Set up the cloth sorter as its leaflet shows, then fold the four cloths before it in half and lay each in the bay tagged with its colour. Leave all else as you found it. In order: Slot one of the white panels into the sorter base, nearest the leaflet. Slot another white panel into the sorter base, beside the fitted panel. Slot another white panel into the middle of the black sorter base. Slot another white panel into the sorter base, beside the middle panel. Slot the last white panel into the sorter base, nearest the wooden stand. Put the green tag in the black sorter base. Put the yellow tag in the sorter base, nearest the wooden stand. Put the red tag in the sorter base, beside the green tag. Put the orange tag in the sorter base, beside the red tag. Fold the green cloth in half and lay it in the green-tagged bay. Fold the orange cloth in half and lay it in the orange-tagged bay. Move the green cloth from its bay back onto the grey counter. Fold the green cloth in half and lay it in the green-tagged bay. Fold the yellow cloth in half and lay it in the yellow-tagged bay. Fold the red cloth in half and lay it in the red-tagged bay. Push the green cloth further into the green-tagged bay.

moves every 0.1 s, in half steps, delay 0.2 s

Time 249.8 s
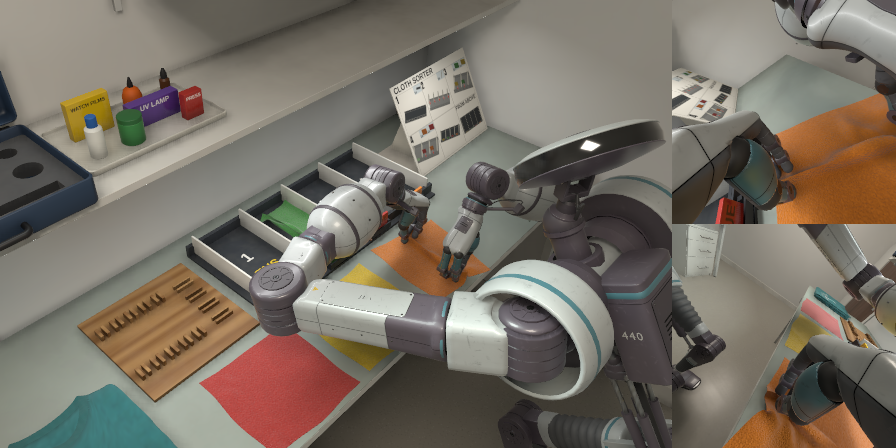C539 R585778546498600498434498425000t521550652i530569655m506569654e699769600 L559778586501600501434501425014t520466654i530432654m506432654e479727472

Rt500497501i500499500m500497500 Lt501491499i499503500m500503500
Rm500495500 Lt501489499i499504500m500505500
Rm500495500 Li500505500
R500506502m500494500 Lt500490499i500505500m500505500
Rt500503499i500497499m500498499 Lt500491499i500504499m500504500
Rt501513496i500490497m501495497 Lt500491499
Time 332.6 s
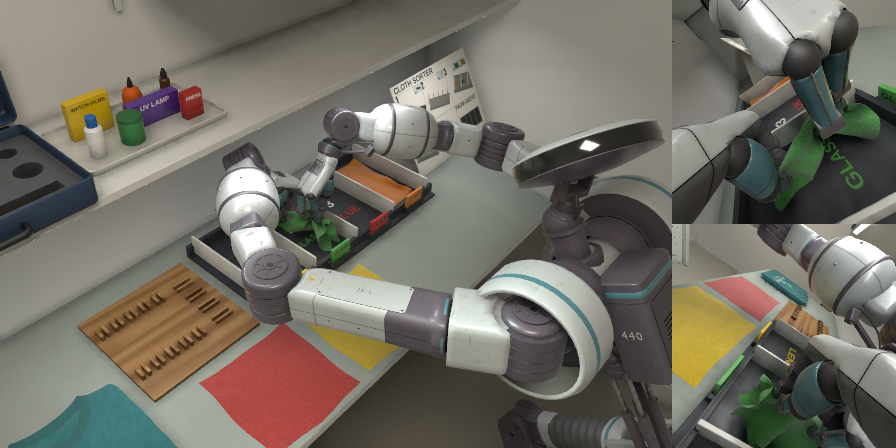C539 R494758578500600500434500425000t519548655i531560654m506563654e617724615 L471771594500600500434500425000t521452652i529434654m506436653e476715469

R498494502 L496478510
R498496500 L498478508
R498496500 L498476508
R498494502 L498476510
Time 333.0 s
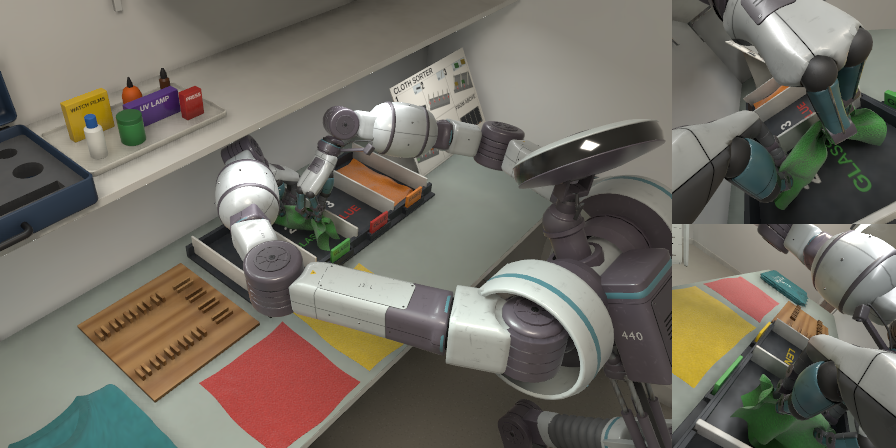C539 R493757578500600500434500425000t519548655i531560654m506563654e617723615 L470767596500600500434500425000t521452652i529434654m506436653e477712471

R498494502e496492500 L498476510
R496494502e498490500 L498476508
R496494502 L498476508
R496494502 L498480508
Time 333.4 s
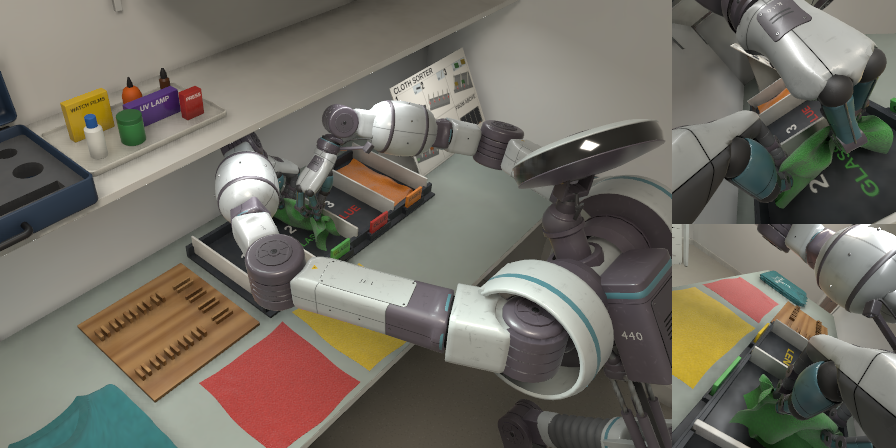C539 R493756578500600500434500425000t519548655i531560654m506563654e617722615 L470761598500600500434500425000t521452652i529434654m506436653e478710474

R498494500 L500482506
R498496500 L500484506
R498496500 L498488504
L500494502
